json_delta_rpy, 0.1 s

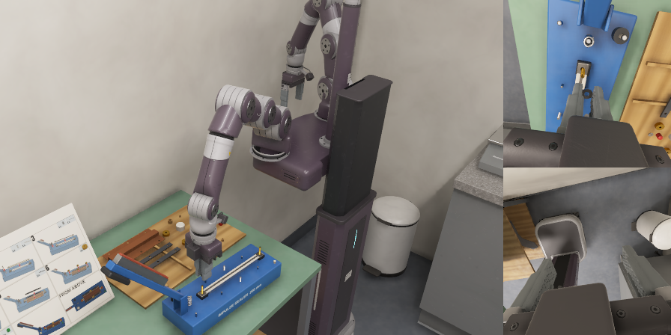R 303 -278 253, 0 0 -100, 0 -100 0, 94. L -56 619 133, 0 -1 -100, 100 -6 0, 14. Base. Camera -810 1409 1127, 52 -68 -51, -77 -63 5

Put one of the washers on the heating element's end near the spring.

{"left": {"position": {"x": -3.1, "y": 3.6, "z": 0.6}, "grip": 0.12}}
